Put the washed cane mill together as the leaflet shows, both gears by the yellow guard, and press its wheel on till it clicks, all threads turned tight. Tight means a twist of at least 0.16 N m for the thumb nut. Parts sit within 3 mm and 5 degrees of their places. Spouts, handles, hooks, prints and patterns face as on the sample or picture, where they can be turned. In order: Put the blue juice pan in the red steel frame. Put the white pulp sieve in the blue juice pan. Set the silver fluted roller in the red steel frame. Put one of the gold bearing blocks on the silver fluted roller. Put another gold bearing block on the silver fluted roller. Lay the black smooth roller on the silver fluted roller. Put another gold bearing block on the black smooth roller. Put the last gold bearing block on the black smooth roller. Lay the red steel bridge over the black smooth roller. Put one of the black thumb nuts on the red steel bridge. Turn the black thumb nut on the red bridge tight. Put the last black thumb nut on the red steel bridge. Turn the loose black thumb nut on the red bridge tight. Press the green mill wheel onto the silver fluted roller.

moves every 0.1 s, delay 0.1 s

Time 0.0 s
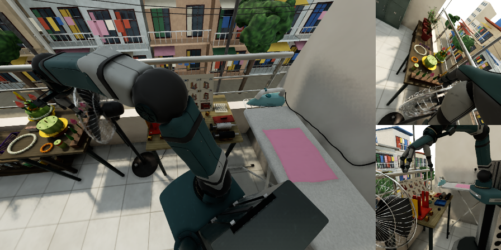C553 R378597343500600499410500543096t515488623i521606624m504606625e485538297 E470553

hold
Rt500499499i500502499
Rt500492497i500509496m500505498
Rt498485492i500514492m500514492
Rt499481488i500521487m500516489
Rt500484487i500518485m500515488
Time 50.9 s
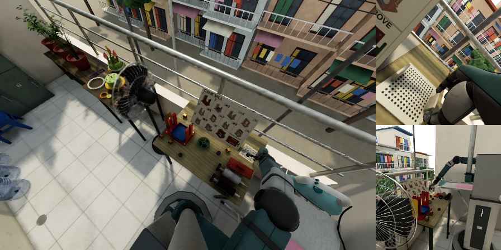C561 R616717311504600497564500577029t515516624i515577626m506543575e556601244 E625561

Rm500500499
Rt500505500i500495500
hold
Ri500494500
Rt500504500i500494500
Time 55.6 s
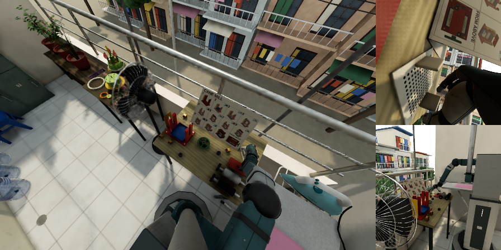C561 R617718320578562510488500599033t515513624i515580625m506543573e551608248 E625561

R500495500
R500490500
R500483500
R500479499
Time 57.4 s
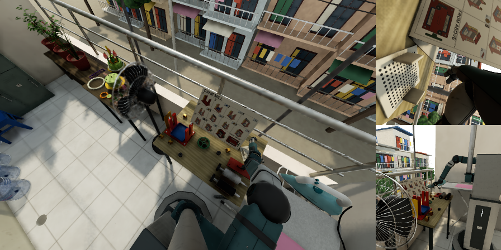C561 R617708320578562510488500599096t515465608i520628608m504626611e551599248 E625561

hold
Rt501503503i501495505m500494505
R500499500501501502500t500511509i501488510m500488510
R499498500503503504500t500511509i500489509m500488509
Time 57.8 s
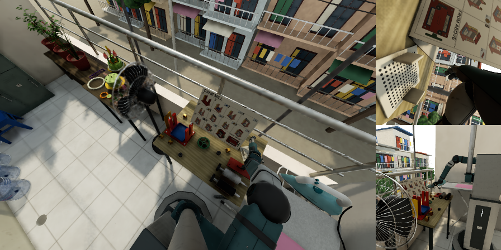C561 R617708320577563510489499599096t515468610i521624612m504624614e551599248 E625561

R498497500506506508500t500509507i500488509m500488509
R498497499509509513500t500506504i500489507m500495504
R498497499512513517500t500504502i500494503m500495503
R497496499514515519500t500504502i500496502m500496502
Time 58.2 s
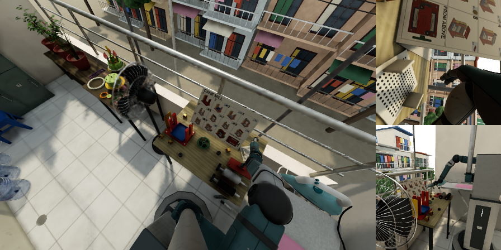C561 R616707320566575509503485599096t515479618i521611621m504614622e551597247 E625561

R497496499515515520500t500505503m500496502
R497496499515516520500t501500500i500498501m500498501
R498497498514516520500t500499499i500497502m500497501
R498496498514516519500t500502501i500501500m500499500
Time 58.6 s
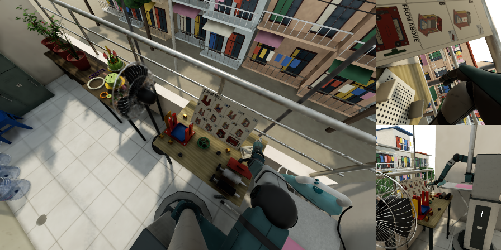C561 R614706319544589514534470589096t515481619i521609623m504610624e552594246 E625561

R497496498515516519500t500505502i500498500m500499500
R496497498515516519500t500505502
R497498498515516519500t500501501i500503499m500501500
R498498498515517519500t500499500i500505498
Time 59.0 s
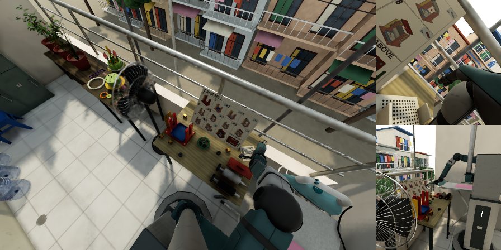C561 R612705319522594526563466570096t515486622i521605625m504609624e552592245 E625561

R497498497515517519500i500505498
R497498497514517519500i500504498
R497498497514517519500i500501499
R496499497515517519500
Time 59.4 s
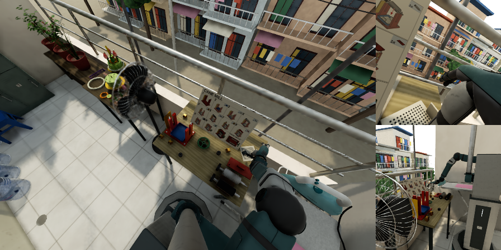C561 R610704319503590544586475544096t515485621i521610622m504610624e553591244 E625561

R496499497515517519500i500499500
R496500497514516518500
R496504497512514516500
R497509497510512513500
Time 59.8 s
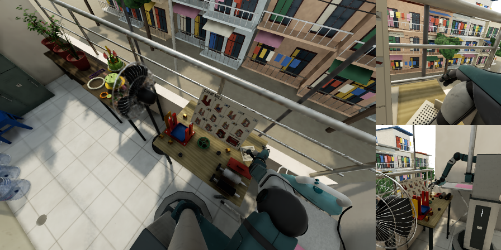C561 R608704318494578562598494518096t515485621i521609622m504610624e553591244 E625561

R499511498506507507500
R500510499
R499507500
R500502500500500500500
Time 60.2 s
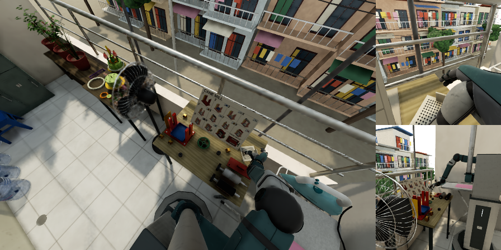C561 R607708318493574566599500511096t515485621i521609622m504610624e553595245 E625561

hold
R500499500
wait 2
R500504500t500502501m500499500
R500509500t500504501i500498500m500498500
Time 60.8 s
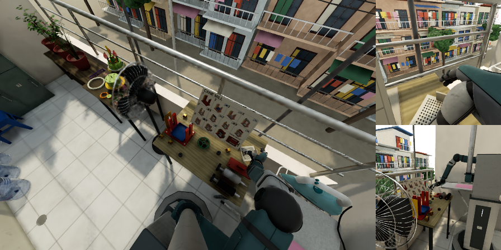C561 R607708318493574567599500511096t515485621i521609622m504610624e554595245 E625561

R500513500t500502500i501500500m500499500
R500515500t500503501i500499501
R500513500
R499510500
